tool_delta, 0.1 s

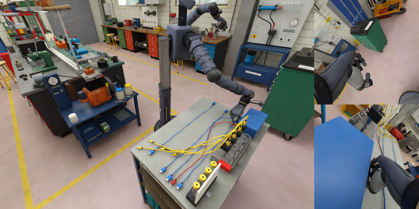R 570 780 816, 0 100 -1, -80 -1 -60, 0, tips 16 38 106, 18 64 108, 5 31 87, -10 43 56, -22 41 51. L 565 261 1447, 0 100 0, -98 0 -19, 13, tips 17 -27 106, 17 -67 107, 6 -43 74, -10 -40 66, -21 -39 60. Base. Camera 807, -3 59 81, 100 4 0

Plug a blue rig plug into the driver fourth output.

R518496499500501500500t506525480i508466472m500508513r500500500l500500500 L497502499500500500501t500500500i500500500m500500500r500500500l500500500 B500500500
